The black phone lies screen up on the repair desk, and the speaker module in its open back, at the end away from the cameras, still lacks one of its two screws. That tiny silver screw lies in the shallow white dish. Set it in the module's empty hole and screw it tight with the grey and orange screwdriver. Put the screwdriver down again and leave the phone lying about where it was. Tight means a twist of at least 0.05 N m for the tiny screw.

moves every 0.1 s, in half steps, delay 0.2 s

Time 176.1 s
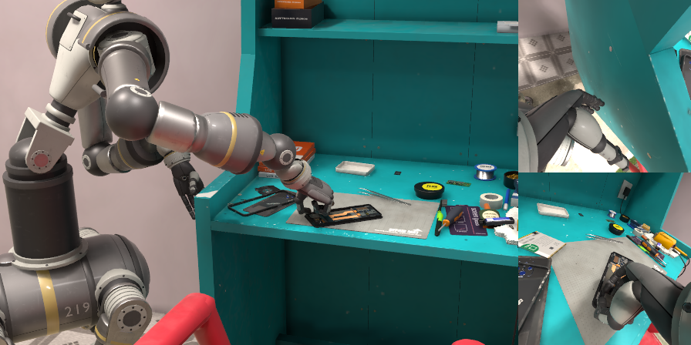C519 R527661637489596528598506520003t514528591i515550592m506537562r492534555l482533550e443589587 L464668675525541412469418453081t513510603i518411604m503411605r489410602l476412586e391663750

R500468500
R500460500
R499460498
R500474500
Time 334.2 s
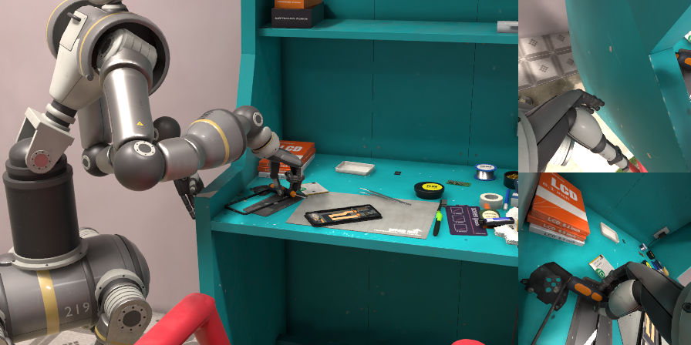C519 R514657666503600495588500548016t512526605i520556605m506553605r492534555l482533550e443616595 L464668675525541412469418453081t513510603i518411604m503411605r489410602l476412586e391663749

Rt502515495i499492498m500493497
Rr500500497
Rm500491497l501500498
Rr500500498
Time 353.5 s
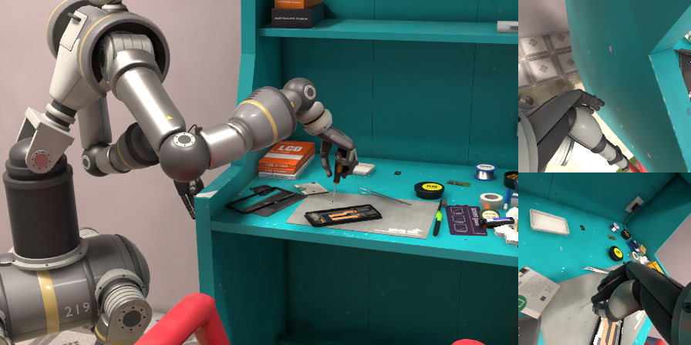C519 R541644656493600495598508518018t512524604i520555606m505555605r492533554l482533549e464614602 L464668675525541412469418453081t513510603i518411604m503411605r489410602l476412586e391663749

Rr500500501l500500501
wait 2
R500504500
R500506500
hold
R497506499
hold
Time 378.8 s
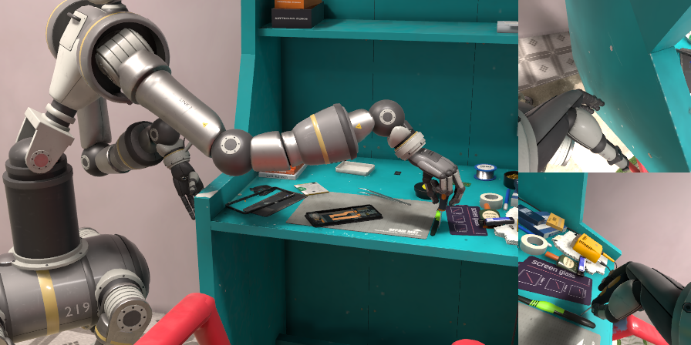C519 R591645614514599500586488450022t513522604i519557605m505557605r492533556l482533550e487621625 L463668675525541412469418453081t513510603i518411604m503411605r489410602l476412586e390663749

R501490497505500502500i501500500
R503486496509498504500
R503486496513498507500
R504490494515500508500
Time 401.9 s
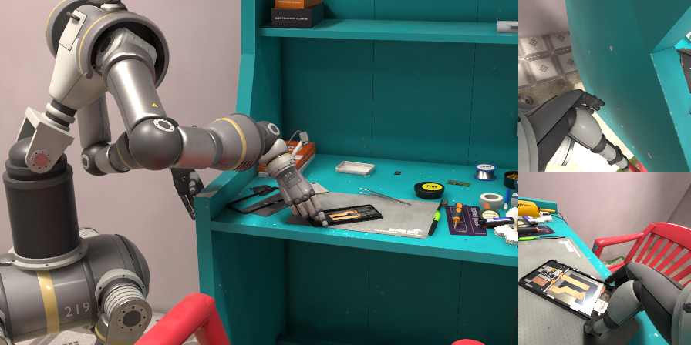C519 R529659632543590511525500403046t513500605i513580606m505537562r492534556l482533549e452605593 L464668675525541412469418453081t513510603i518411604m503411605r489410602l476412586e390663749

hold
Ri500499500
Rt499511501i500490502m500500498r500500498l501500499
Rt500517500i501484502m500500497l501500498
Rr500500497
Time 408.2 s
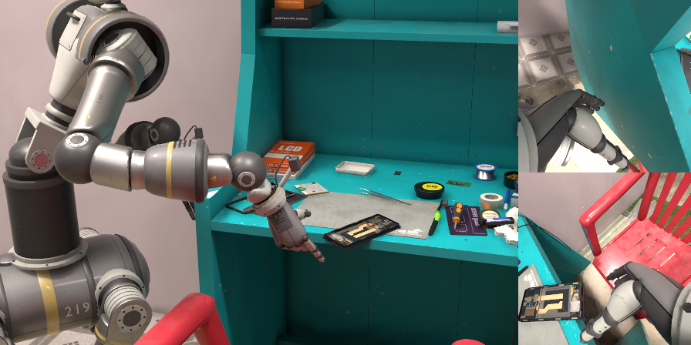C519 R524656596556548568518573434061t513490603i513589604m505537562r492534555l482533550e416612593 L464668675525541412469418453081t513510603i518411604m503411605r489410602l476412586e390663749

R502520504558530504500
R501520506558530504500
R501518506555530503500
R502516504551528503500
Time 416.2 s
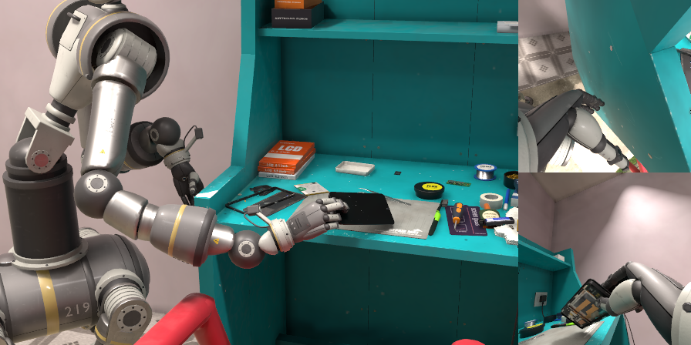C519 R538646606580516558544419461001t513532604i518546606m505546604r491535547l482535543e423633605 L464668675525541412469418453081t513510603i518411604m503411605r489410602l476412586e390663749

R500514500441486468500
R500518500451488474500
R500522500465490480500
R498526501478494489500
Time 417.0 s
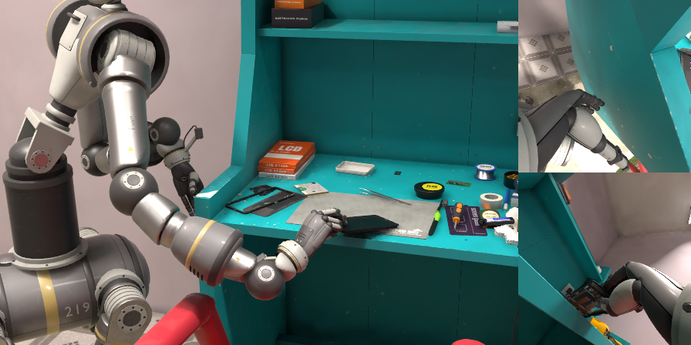C519 R538655606579524556519403514001t512532604i518546605m505546605r491536547l482535543e439633606 L464668675525541412469418453081t513510603i518411604m503411605r489410602l476412586e390663749

R500522500
R500516500
R501510502t503530484i498485493
R503506501
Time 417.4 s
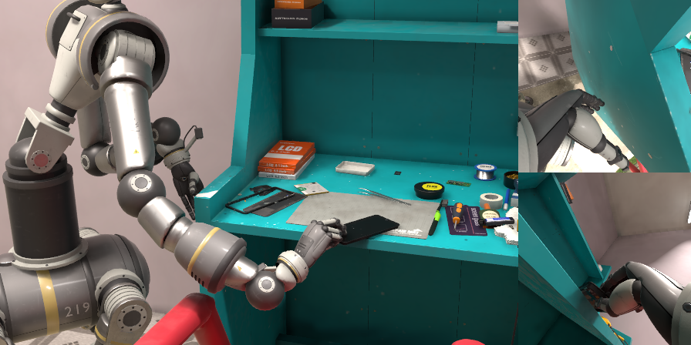C519 R538660606579524556519403514002t512531604i518545605m505546604r491536547l482535543e441635608 L464668675525541412469418453081t513510603i518411604m503411605r489410602l476412586e390663749

R502504499i497487494
Ri493491497
hold
Rt502528486i497487495m499488494
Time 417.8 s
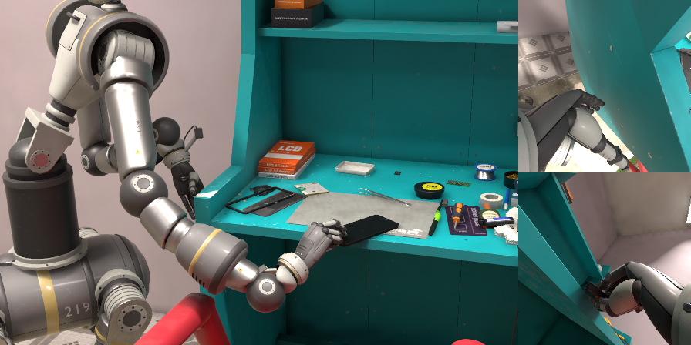C519 R538660606579523556519403513002t513531604i521545605m505546604r491536547l482535543e442635608 L463668675525541412469418453081t513510603i518411604m503411605r489410602l476412586e390663749

Rt501513495i499493497m500494497
Rt501500500i500500499m501500500
Rt501499500m501500500
Rt500499500i500501500m500501500
Ri500501500m500501500
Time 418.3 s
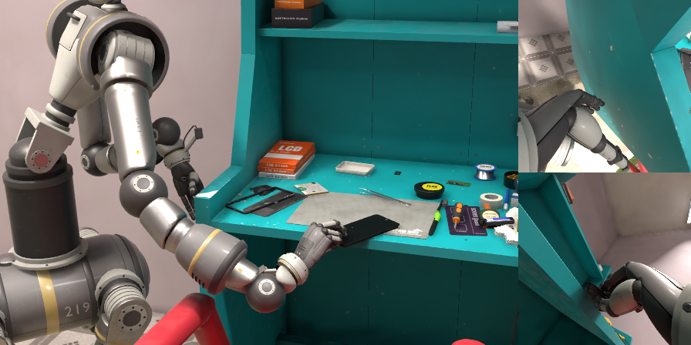C519 R538661606579524556519403514005t512530605i520547606m505546604r491536547l482535543e442635608 L464668675525541412469418453081t513510603i518411604m503411605r489410602l476412586e390663749

Rt500499500i500502500m500503500
Rt500495499i500507499m500507500r500499501l500500501
Rt500491499i500510499m500510500r500498503
Rt500493500i500509500m500508501r500499505l500498504
Ri500505501l500499503
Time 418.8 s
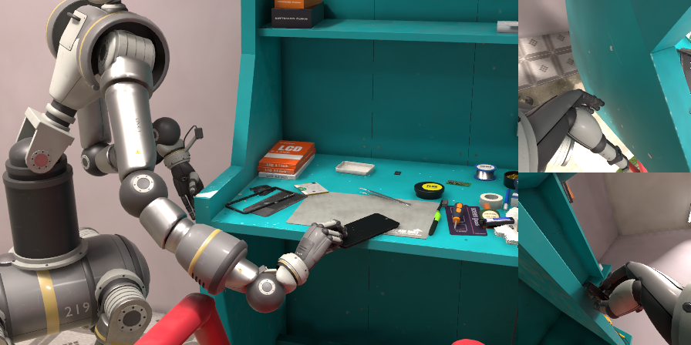C519 R538661606579524556520403514010t512528604i520550605m505550604r491536547l482535543e442635608 L464668675525541412469418453081t513510603i518411604m503411605r489410602l476412586e390663749

Rr500500502l501499505
Rr500500502
Rl501499502
Rr500500502l500500501
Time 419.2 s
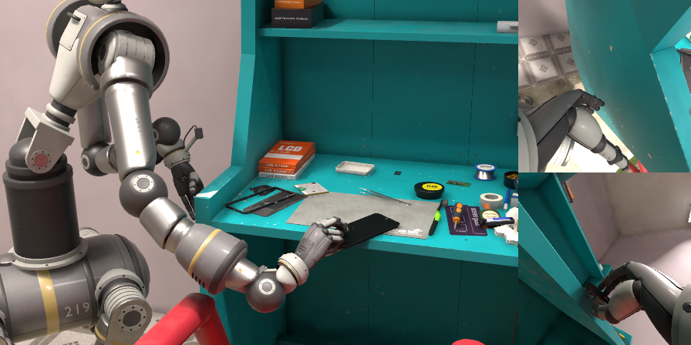C519 R538661606579524556520403514025t512521604i520558606m505558605r491534552l481534547e442635608 L464668675525541412469418453081t513510603i518411604m503411605r489410602l476412586e390663749

Rr500500502l500500501
Rl500500501
hold
R496500497r500500501
R490500494
R483498489
R476498483
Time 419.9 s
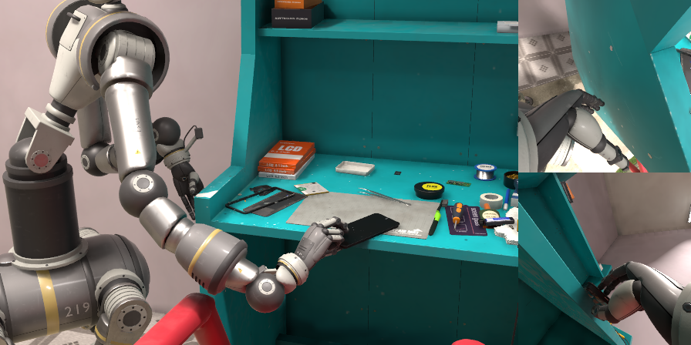C519 R537661605579524556520403514025t512520604i520558606m505558605r492534555l482533550e441635608 L464668675525541412469418453081t513510603i518411604m503411605r489410602l476412586e390663749

R472494481
R475490481
R479488486
R485490488
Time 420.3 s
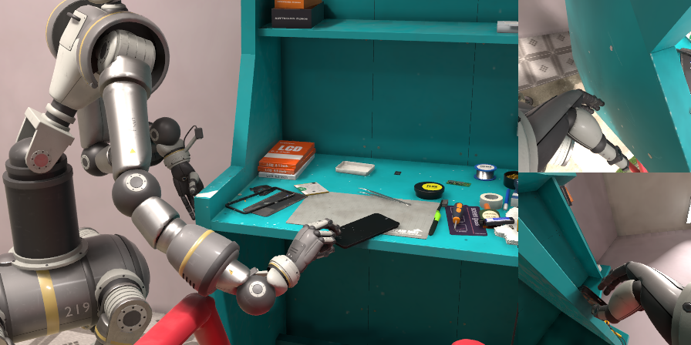C519 R532660602579524556520403514025t512520604i520558606m505558605r492534555l482533550e437633606 L464668675525541412469418453081t513510603i518411604m503411605r489410602l476412586e390663749

R490494494
hold
hold
R499492498503504505500
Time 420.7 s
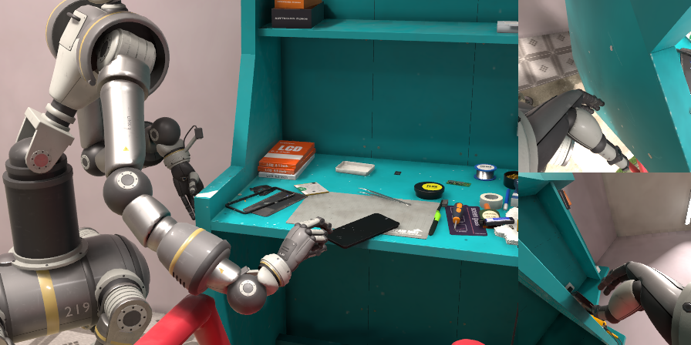C519 R529658600579524556520403514025t512520604i520558606m505558605r492534555l482533550e435632604 L464668675525541412469418453081t513510603i518411604m503411605r489410602l476412586e390663749

R496480497505510513500t500499500i500501499m500502500
R495462498508518520500t500495500i500504499m500505500
R495452498512524528500t500499500i500501500m500501500
R497452499516528535500t500496500i500504500m500503500
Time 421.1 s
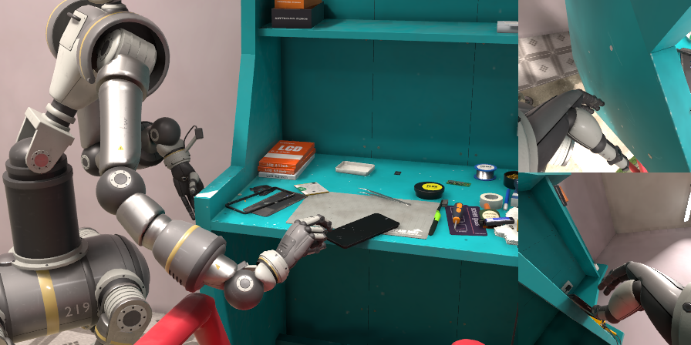C519 R529655600580528553527404510026t512520604i520558605m505559605r492534555l482533550e426629602 L464668675525541412469418453081t513510603i518411604m503411605r489410602l476412586e390663749

R502456504516530537500t500499500i500501500
R506464508516530537500t500495500i500505500m500505500
R509472509516530537500t501499500i500501500m500501500
R514480509516530539500t501496500i500504500m500503500
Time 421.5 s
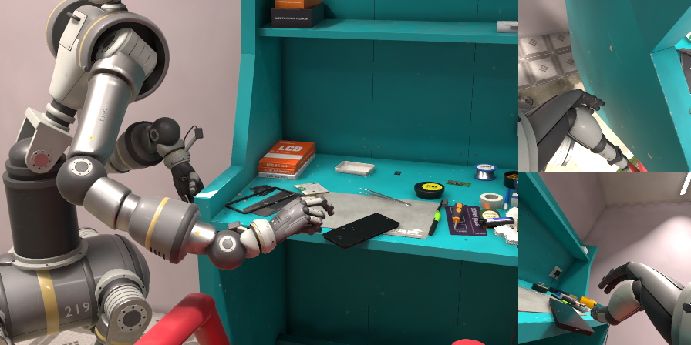C519 R529646599581541541548412494032t512517604i520562605m505562605r492534555l482533550e413623600 L464668675525541412469418453081t513510603i518411604m503411605r489410602l476412586e390663749

R514490511517532541500t500499500i500501500m500501500
R514502511517534541500t500495500i500504500m500505500
R514510511517536543500t500499500i500501500m500501500
R517512511518536545500t500496500i500504500m500504500
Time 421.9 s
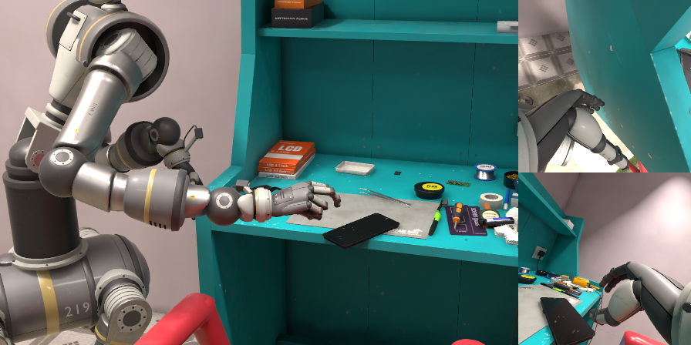C519 R531643602573562528568435467039t513514604i520565605m505565605r492534555l482533550e407620599 L464668675525541412469418453081t513510603i518411604m503411605r489410602l476412586e390663749

R519512511518536545500t500499500i500501500m500501500
R519514511518536545500t500496500i500504500m500504500e560504490
R516516510518536545500t500499500i500501500m500501500e570490482
R516514510517534543500t500496500i500504500m500504500
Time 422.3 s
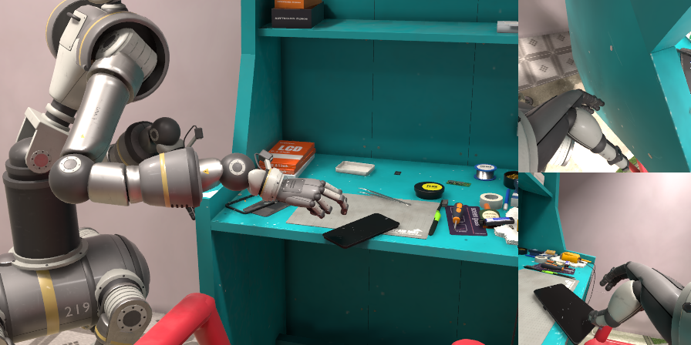C519 R535646604556580521573465441045t512511604i520568605m505568605r492534555l482533550e416624599 L464668675525541412469418453081t513510603i518411604m503411605r489410602l476412586e390663749

R515514508516530539500t500493500i500506500m500506500
R512510505511524530500t500490500i500510500m500510500
R506506504508516520500t500489500i500511500m500511500
Rt500488500i500510500m500511500
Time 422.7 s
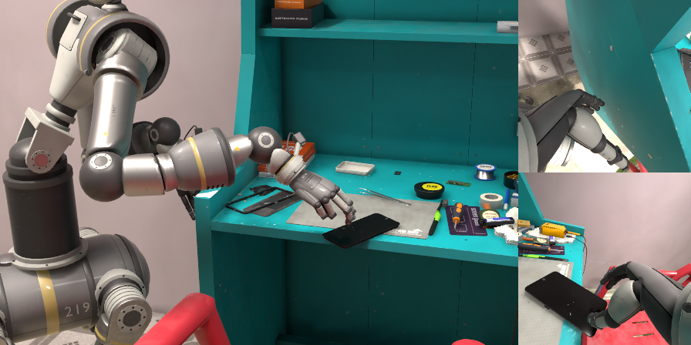C519 R537648606538590521564491423052t512507605i520572605m505572605r492534555l482533550e428621596 L464668675525541412469418453081t513510603i518411604m503411605r489410602l476412586e390663749

R502502499502502504500t500489499i500510499m500511500
hold
hold
hold
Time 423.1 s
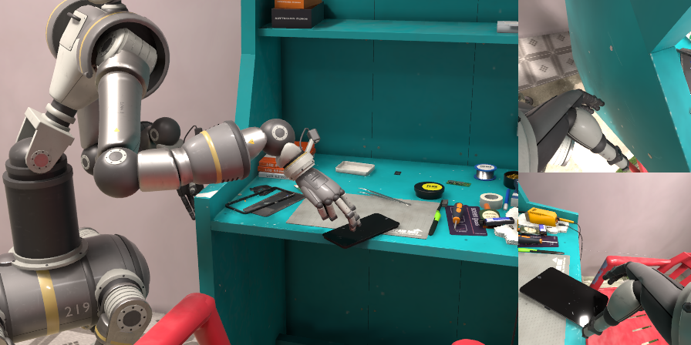C519 R538649606531593522558500419081t512492604i520587605m506587606r492534555l482533550e434619596 L464668675525541412469418453081t513510603i518411604m503411605r489410602l476412586e390663749

Ri499500500m500498500
Ri497500500m499480498
Ri495500500m498457483
Ri494500499m499454467
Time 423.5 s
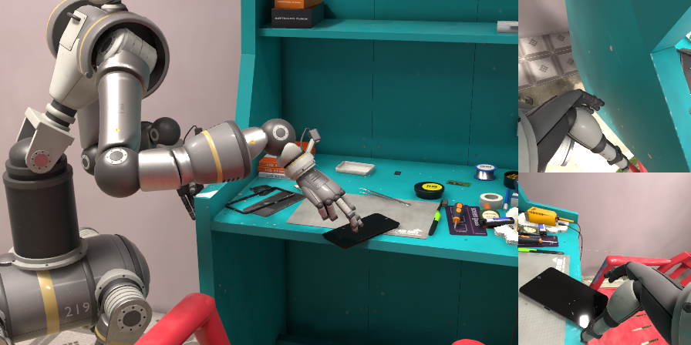C519 R538649606531593522558500419081t512490603i519589604m505585606r492534555l482533550e434619596 L464668675525541412469418453081t513510603i518411604m503411605r489410602l476412586e390663749

Rm501468464
Rm501487475
Ri499501500
Rm500498494
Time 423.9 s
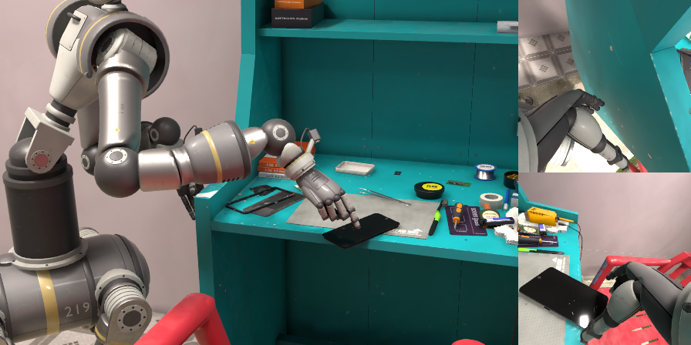C519 R538649606531593522558500419061t512490603i514589604m505538569r492534555l482533550e434619596 L464668675525541412469418453081t513510603i518411604m503411605r489410602l476412586e390663749

Rm500500496
hold
hold
R501506502
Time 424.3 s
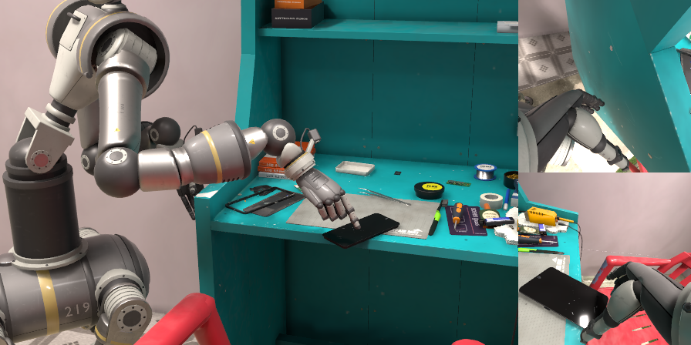C519 R538649606531593522558500419061t512490603i513589604m505537563r492534555l482533550e434619596 L464668675525541412469418453081t513510603i518411604m503411605r489410602l476412586e390663749

R502512504
R504524503
R504534503
R504534503
R504528503
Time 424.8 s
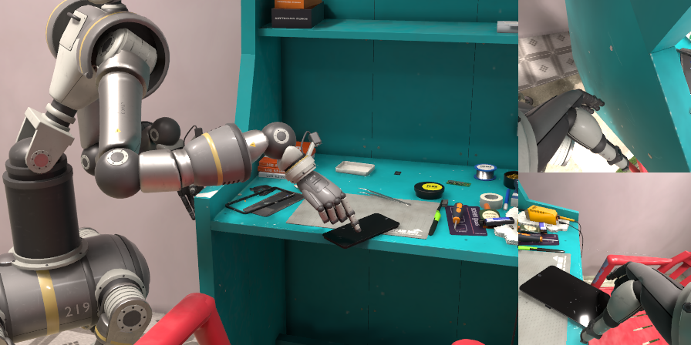C519 R538653607530593522558500419061t512490603i513589604m505537563r492534555l482533550e434621596 L464668675525541412469418453081t513510603i518411604m503411605r489410602l476412586e390663749

R501520502
R500514500
R500508500
hold
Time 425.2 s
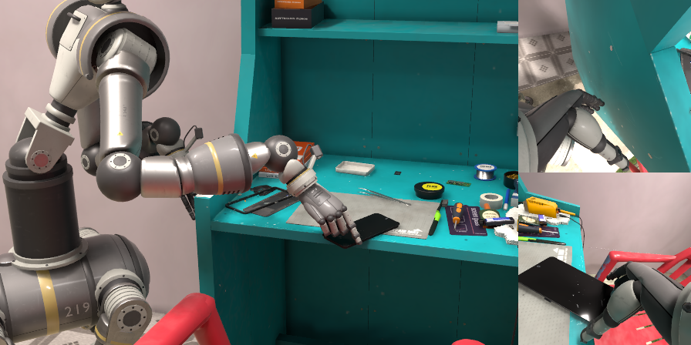C519 R539659607531593522558500419061t512490603i513589604m505537563r492534555l482533550e434622597 L464668675525541412469418453081t513510603i518411604m503411605r489410602l476412586e390663749

hold
Rt500504501i499499500
Rt500508501i499496501
Rt500509501
Ri500494501
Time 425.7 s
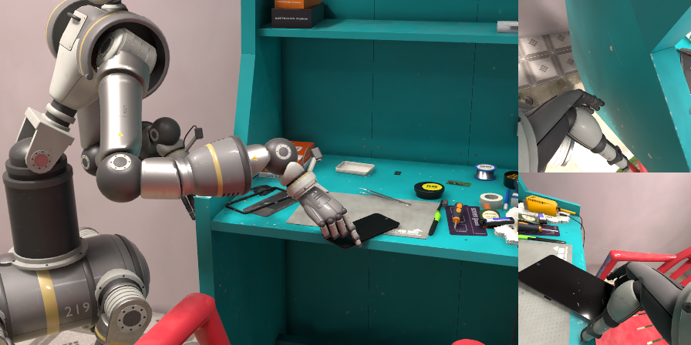C519 R539660607531593522558500419059t512491604i513588604m505537563r492534555l482533550e434622597 L464668675525541412469418453081t513510603i518411604m503411605r489410602l476412586e390663749

Rt500506500i500493501
Rt500506500i500493500
Rt500506500i500499500
Rt500506501i501495501m500500499
Rt500511501i501488502m500500497r500500498l500500498
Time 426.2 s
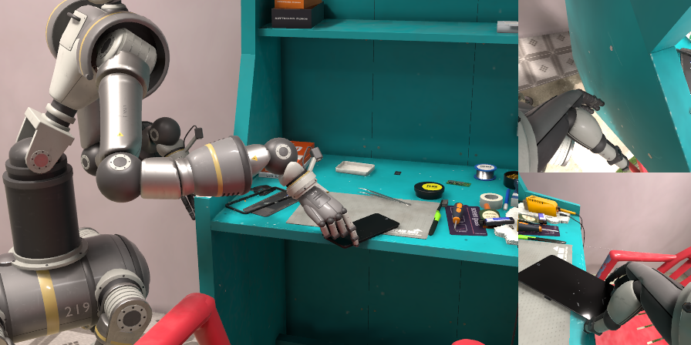C519 R539659607531593522558500419047t513500604i512582605m505537563r492534555l482533550e434622597 L464668675525541412469418453081t513510603i518411604m503411605r489410602l476412586e390663749

Rt500517501i501481502l501500498
Ri500483501m500500497r500500498
Rt500518500m501500497r500500498l501501498
Rr500500498
Rm500500497r500500498l500500498
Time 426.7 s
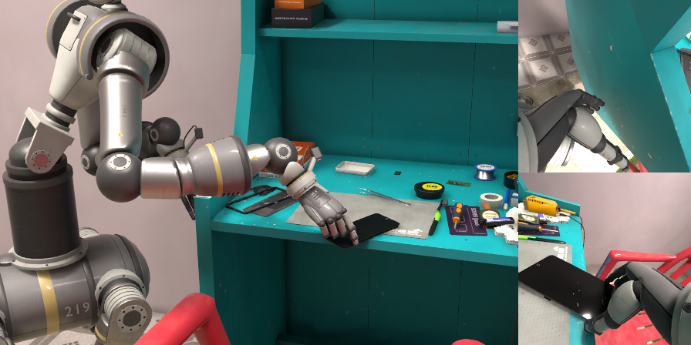C519 R539659607530593522558500419046t513500605i512580605m505537558r492534553l482534547e434622597 L464668675525541412469418453081t513510603i518411604m503411605r489410602l476412586e390663749

hold
Ri501484501m500500497r500500498l500500498
R503498501500498500500
R505496502500496500500
R518494504499490498500m500500498r500501498l500501498
R530494510499480498500e524476490
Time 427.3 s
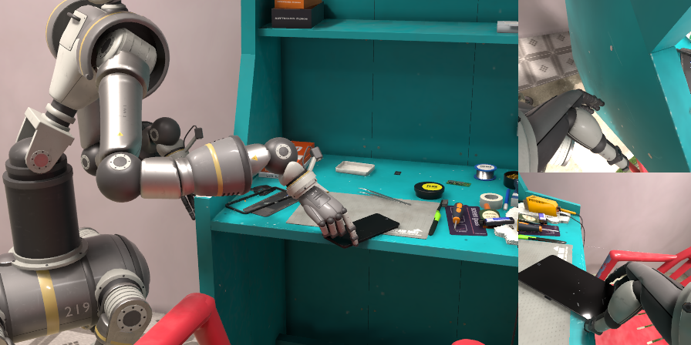C519 R539659607530593522559501419046t513500605i512580605m505537555r492534550l482534545e434622597 L464668675525541412469418453081t513510603i518411604m503411605r489410602l476412586e390663749

R539496511500472500500
R542498512500470500500
R546500515500468500500m500501499r500501499
R547500517500468500500
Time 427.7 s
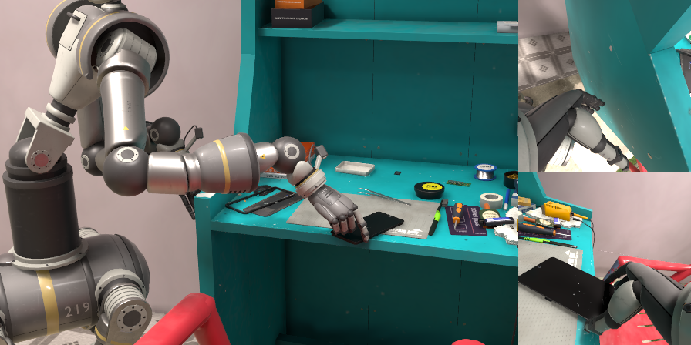C519 R545658609527593526569500428046t512500605i512580605m505537553r492535548l482535543e439618596 L464668675525541412469418453081t513510603i518411604m503411605r489410602l476412586e390663749

R546498515500468500500
R545498513500468500500
R543500514500470500500
R541502515500472500500
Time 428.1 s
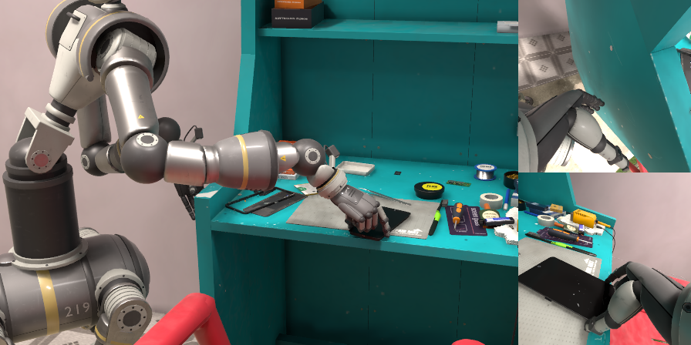C519 R554659612520593531584500446046t512500604i512580605m505538552r492536548l482535543e448611594 L464668675525541412469418453081t513510603i518411604m503411605r489410602l476412586e390663749

R530502510500480500500
R517502503500490500500e521480502
R505504502502496499500e509488500
R503502501e504496500
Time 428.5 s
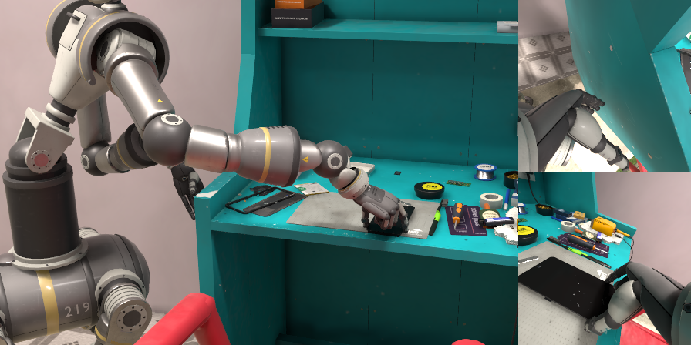C519 R563659615513593535594500465046t512500604i512580605m505538552r492536548l482535543e459602595 L464668675525541412469418453081t513510603i518411604m503411605r489410602l476412586e390663749

R500502500500500500500
hold
Rt502516500i501486501
Rt500507501i500494501
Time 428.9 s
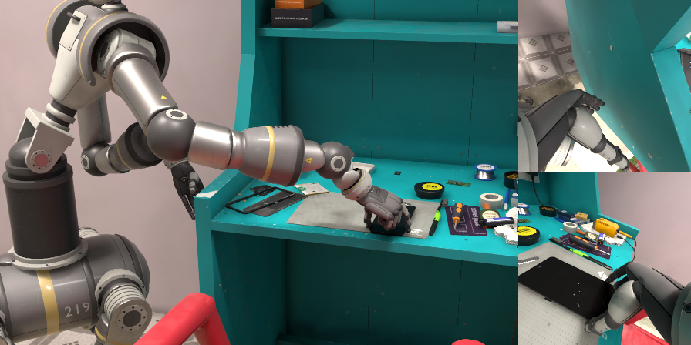C519 R563659615513593535594500466046t512500604i512580605m505538552r492536548l482535543e460602595 L464668675525541412469418453081t513510603i518411604m503411605r489410602l476412586e390663749

Rt500499500i499500500
Ri500501500
Rt500499500
Rt500499500i501500500
Rt500498500i500501500
Rt500493499i500505499m500499502r500500501l500500501
Rt500489498i500508498m500499505r500499504l500499503
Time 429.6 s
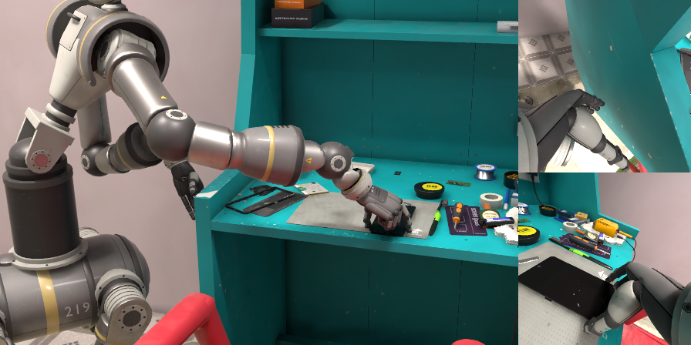C519 R563659615513593535594500466049t513498604i513582605m505538552r492536548l482535543e460602595 L464668675525541412469418453081t513510603i518411604m503411605r489410602l476412586e390663749

Rt500488497i500505499m500498506r500499503
Rt500494499m500499506r500497503l501499505
Rt500500501m500500505r500498503
Rl500499503
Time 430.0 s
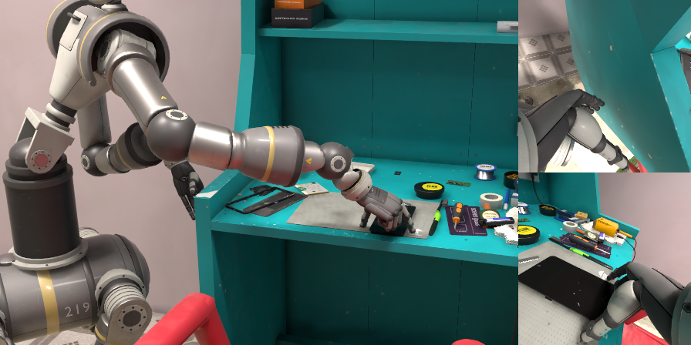C519 R563659615513593535594500466063t513487602i512589604m505536558r492534551l482534546e460602595 L464668675525541412469418453081t513510603i518411604m503411605r489410602l476412586e390663749

Rm500500502
Rr500500501l500500501
Rm500500501r500500501
hold
Rr500501501
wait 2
R500496500r500500501
R500488500t500501500i500499500
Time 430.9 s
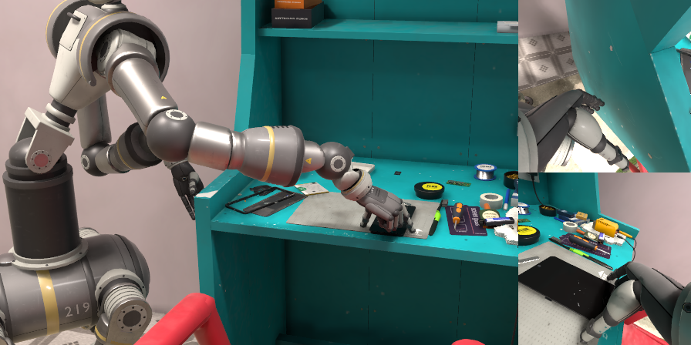C519 R563659615513593535594500466061t513489603i512589604m505537562r492533555l482533550e460602595 L464668675525541412469418453081t513510603i518411604m503411605r489410602l476412586e390663749

R499476503500498500500t500504501i500496501
R500466504t500501500i501500500
R501466511500492500500t500502501i500499501
R502472521500482500500t500503501i500496501
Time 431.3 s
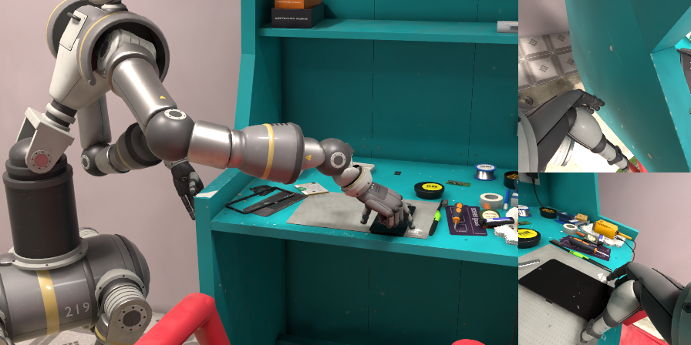C519 R563656615513593535594500466059t513491603i512587604m505537562r492533555l482533550e459601594 L464668675525541412469418453081t513510603i518411604m503411605r489410602l476412586e390663749

R502482535498474501500t500505501
R505492545498468501500t500517503i500483503m500500499r500501499l500500499
R506496551500466500500t500502500i500502499m500500501r500501500l500499500
R505498554499464498500t500502499i500503498m500500501
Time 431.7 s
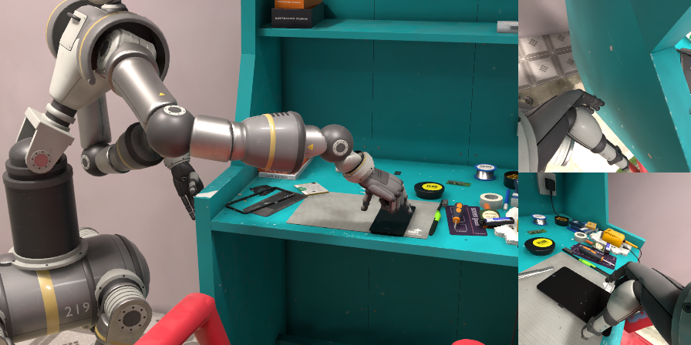C519 R564650620508593536597500478052t513494605i513581606m505537562r492533555l482533550e460599594 L464668675525541412469418453081t513510603i518411604m503411605r489410602l476412586e390663749

R504498552499464498500i500505497m500500501l500500501
R505496549500464500500t500501499i500498498
R506496551500464500500t500504500
R505498554499464498500t500506500i500495499
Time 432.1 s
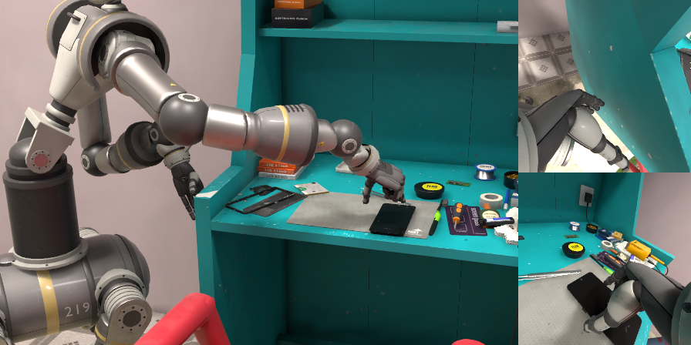C519 R564650631499593536600499504045t513500605i513577607m505537563r492534555l482532550e467594596 L464668675525541412469418453081t513510603i518411604m503411605r489410602l476412586e390663749

R505498554497462499500t500509500i500496500
R505496554498462501500t500505500i500495500
R505496554500464500500t500506500i500495500
R504498552499464498500i500495500
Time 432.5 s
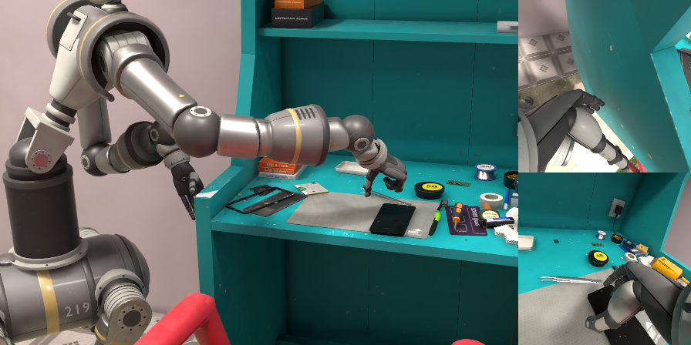C519 R565649642489594534595499531036t513505604i513571605m505537563r492534555l482533550e472603602 L464668675525541412469418453081t513510603i518411604m503411605r489410602l476412586e390663749

R504498552497464499500t500506500i500495500
R504496552498464501500i500495500
R504500547500468500500t500506500i500495500
R503508537499474498500t500504500i500495500
